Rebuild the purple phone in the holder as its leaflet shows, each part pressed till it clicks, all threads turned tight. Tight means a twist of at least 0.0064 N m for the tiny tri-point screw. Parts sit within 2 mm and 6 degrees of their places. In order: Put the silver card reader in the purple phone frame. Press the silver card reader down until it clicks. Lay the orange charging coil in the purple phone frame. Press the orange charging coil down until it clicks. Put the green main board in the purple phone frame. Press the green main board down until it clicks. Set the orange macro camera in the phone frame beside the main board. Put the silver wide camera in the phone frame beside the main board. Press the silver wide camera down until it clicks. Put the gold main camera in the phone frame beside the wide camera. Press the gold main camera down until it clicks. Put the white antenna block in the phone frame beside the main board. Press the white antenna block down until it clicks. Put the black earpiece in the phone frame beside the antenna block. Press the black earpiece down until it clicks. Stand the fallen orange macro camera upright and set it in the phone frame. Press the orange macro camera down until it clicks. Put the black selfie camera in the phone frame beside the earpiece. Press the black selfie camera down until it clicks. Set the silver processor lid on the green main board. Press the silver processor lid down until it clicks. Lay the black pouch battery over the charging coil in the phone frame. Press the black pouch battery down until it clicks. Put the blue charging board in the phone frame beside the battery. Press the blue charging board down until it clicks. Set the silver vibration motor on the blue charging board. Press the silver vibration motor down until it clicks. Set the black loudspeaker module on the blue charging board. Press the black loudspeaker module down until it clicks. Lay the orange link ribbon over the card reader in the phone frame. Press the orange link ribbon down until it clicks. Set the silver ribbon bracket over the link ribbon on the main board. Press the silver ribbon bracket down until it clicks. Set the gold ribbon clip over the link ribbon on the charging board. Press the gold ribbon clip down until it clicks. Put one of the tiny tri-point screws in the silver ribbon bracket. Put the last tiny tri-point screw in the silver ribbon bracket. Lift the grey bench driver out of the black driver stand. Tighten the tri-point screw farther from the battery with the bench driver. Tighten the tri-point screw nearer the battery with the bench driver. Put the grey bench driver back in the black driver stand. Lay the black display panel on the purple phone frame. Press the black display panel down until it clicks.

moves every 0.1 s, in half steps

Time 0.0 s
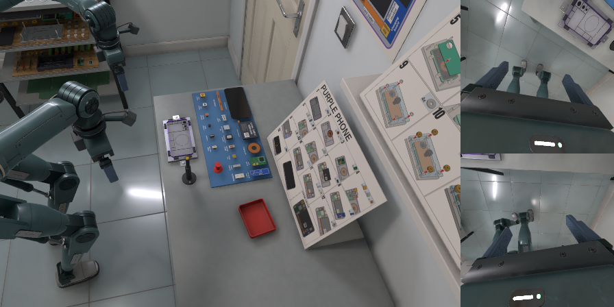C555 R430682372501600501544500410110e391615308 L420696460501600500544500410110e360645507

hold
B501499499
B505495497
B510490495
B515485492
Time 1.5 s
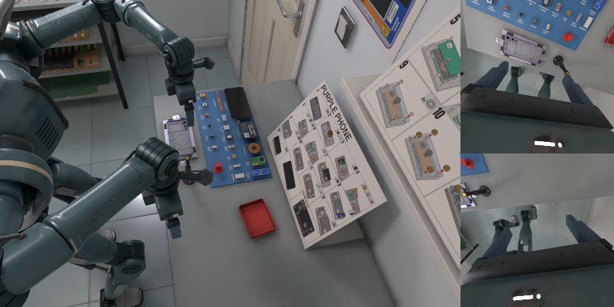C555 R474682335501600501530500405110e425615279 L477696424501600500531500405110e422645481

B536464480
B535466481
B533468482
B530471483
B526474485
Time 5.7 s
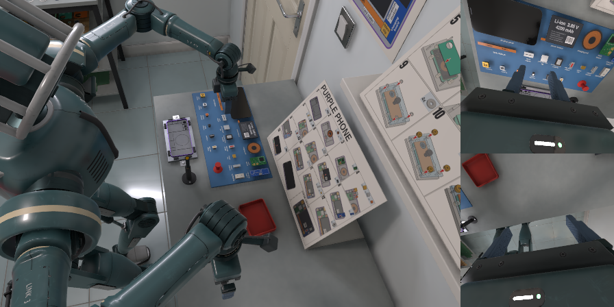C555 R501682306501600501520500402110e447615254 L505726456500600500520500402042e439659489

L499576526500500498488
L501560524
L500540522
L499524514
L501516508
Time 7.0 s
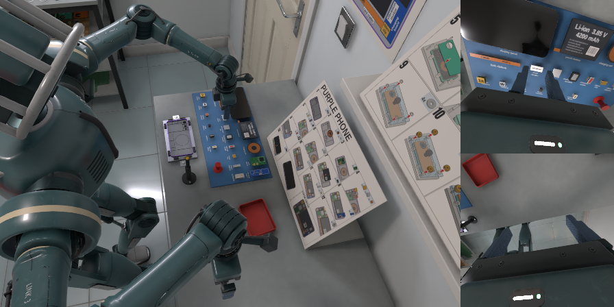C555 R501682306501600501520500402110e447615254 L506740462501600500520500402035e438666490

L500516500
L500520500
L500522500
L500520500
L500514500
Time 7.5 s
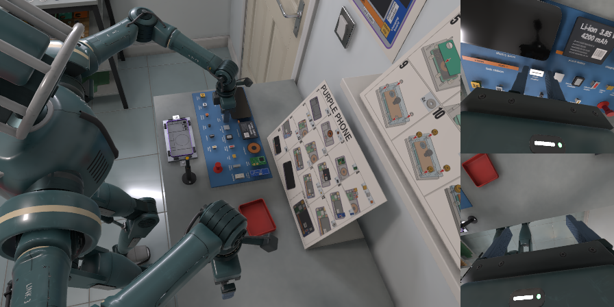C555 R501682306501600501520500402110e447615254 L506745462500600500520500402035e439668489

L500508500
hold
hold
L500500500500500500490
hold
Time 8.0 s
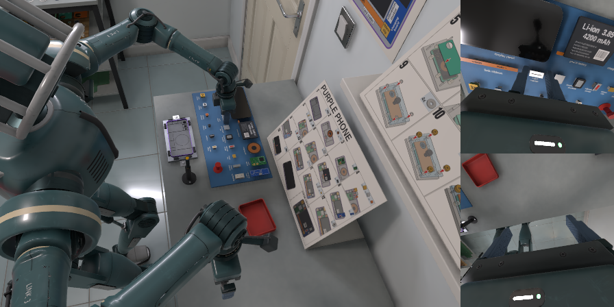C555 R501682306501600501520500402110e447615254 L506747462501600500520500402033e439669489

hold
hold
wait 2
L500490500
L498478498e496484504
L485466490e491478509
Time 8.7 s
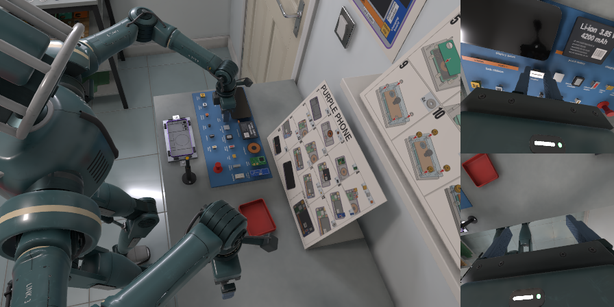C555 R501682306501600501520500402110e447615254 L505744462501600500520500402027e439667489

L469458477
L444466462
L422478448
L413490441
L409498437
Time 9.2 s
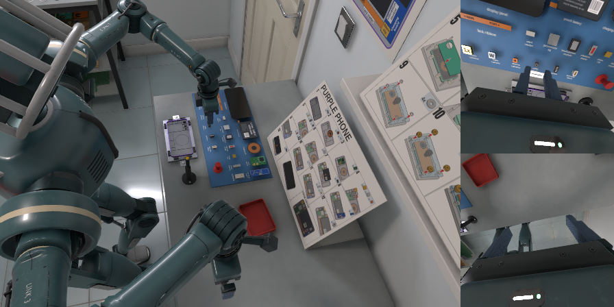C555 R500682306501600501520500402110e447615254 L489737451501600500520500402027e430664494

L409502437
L409502437
L415508441e494504501
L424516446
L446520461
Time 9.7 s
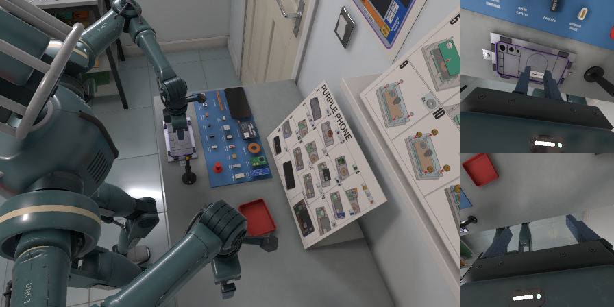C555 R501682306501600501520500402110e447615254 L465739434501600500520500402027e426665496

L470522479
L487518491
L498512498
L500506500
hold
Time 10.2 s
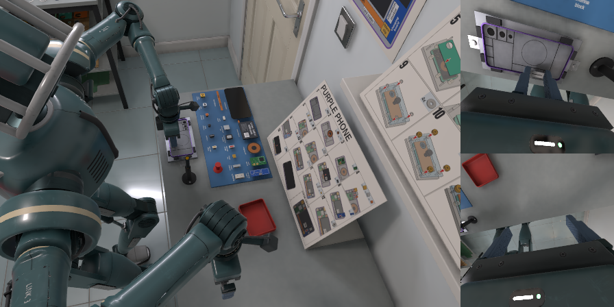C555 R501682306501600501520500402110e447615254 L461743432501600500520500402027e426668496

hold
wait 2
L498510500
L494520499
L496518498
L500510500
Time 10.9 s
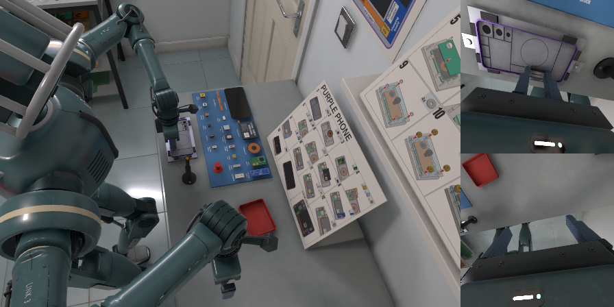C555 R501682306501600501520500402110e447615254 L460746431501600500520500402027e427669495

L500504500
L500500500500500500505
hold
hold
hold
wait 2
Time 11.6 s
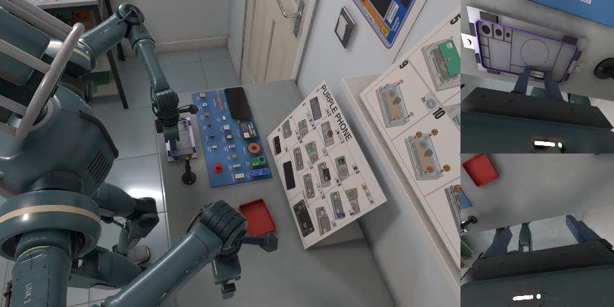C555 R501682306501600501520500402110e447615254 L460746431501600500520500402032e427669495

hold
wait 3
L500494500
L500488500
hold
hold
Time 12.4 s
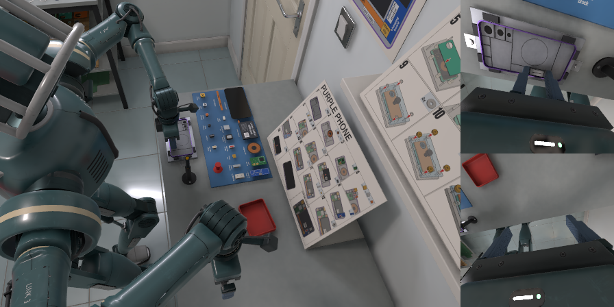C555 R501682306501600501520500402110e447615254 L460745431501600500520500402032e426669495

hold
L500500500500500500468
hold
hold
hold
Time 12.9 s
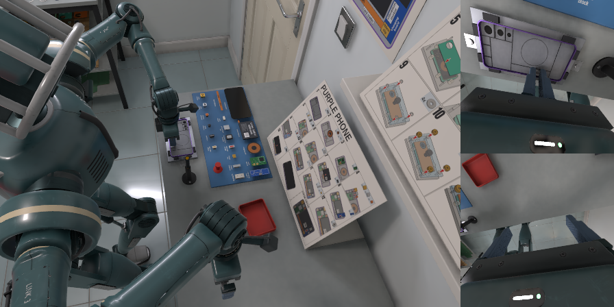C555 R501682306501600501520500402110e447615254 L460745431501600500520500402004e426669495

hold
hold
L500502500
L500506500
L500510500
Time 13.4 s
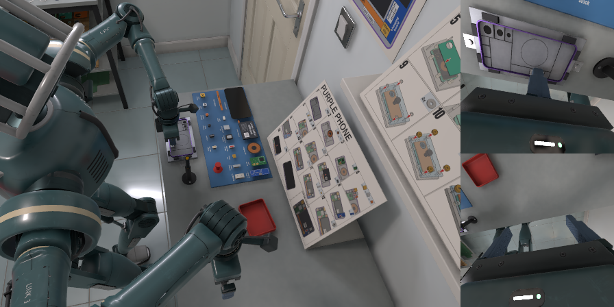C555 R501682306501600501520500402110e447615254 L460745431501600500520500402000e426669495

L500514500
L500518500
L500526500
L498532500
hold
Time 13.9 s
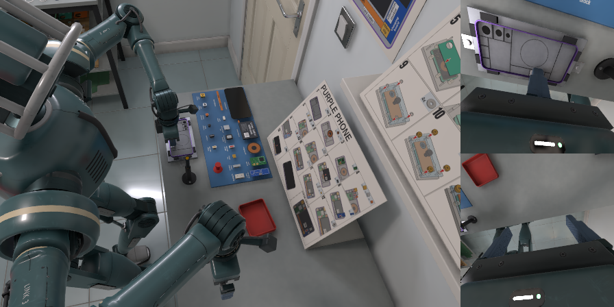C555 R500682306501600501520501402110e447615254 L460746431502600501520500402000e427670495

hold
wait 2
L498520500
L500508500
L508486499498496502500
L520464498500488500510
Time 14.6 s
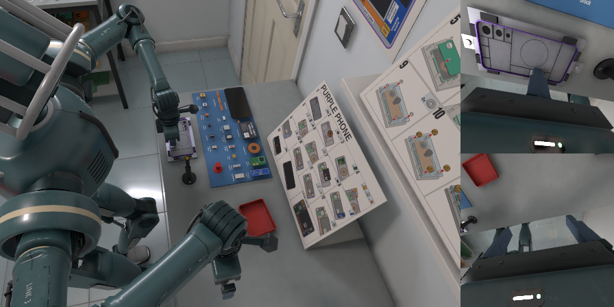C555 R501682306501600501520500402110e447615254 L461745431500600500521500402000e427669495

L544456497500470500500
L572464496500454500521e541480484
L594478498500442500500
L604490497500436500515
L608496495500432500500
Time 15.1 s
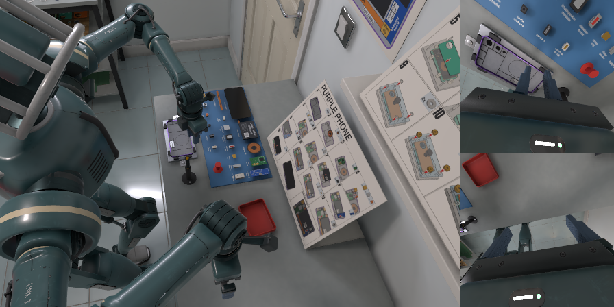C555 R501682306501600501520500402110e447615254 L481737430500600500561500421030e438666490

L608500495500430500514
L608502497500430498500
L608502497502432498512
L608500497502432498500
L608500495500432498504
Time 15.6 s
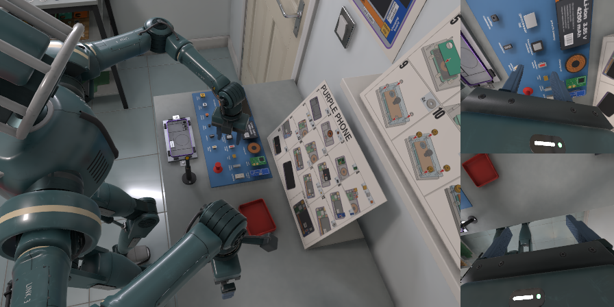C555 R500682306501600500520500402110e447615254 L508737429500600500595500470054e454669476

L600504495500438498500
L586506497502446498500
L558510500502462498500
L532514501500480498500
L514514501500492498500
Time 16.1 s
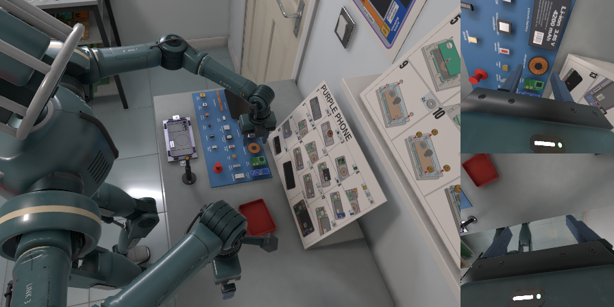C555 R501682306501600501520500402110e447615254 L531739428500600500598500519057e464671461

L504510500
hold
hold
hold
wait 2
L498510502
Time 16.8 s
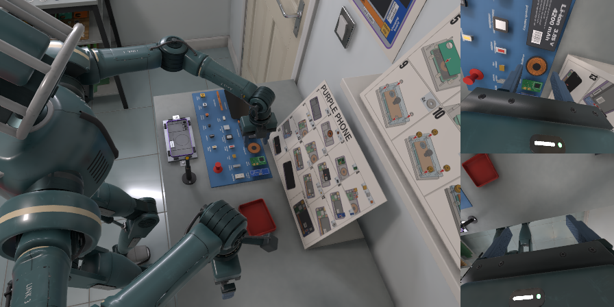C555 R501682306501600501520500402110e447615254 L531740428501600500598499520057e464672460

L498520502
L498524500
L500522498
L500520500
L500516502
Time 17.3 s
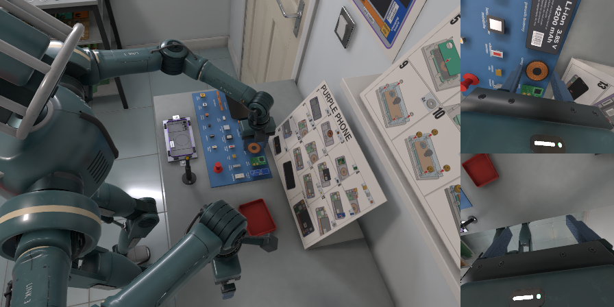C555 R501682306501600501520500402110e447615254 L531746428501600500598499520057e464675459

L500510500
hold
hold
L500498500500500500490
hold
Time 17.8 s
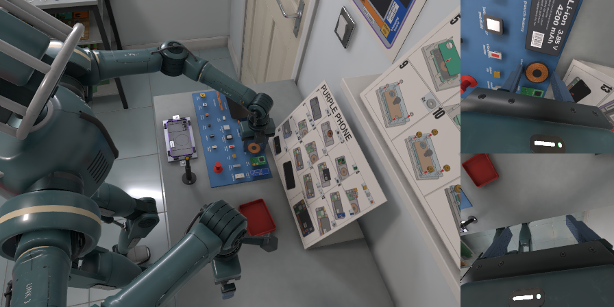C555 R501682306501600501520500402110e447615254 L531747428501600500598499520057e464675459

hold
hold
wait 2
L500494500
L498484500500502500500
L488472501500510500500
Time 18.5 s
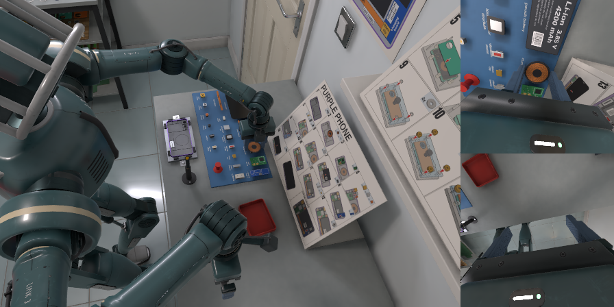C555 R501682306501600501520500402110e447615254 L530744428501600500598499518049e464674460

L474466505500520500500
L450466507500536500500
L427474510500550500500
L412486509500560502500e451478568
L407494510500566502500
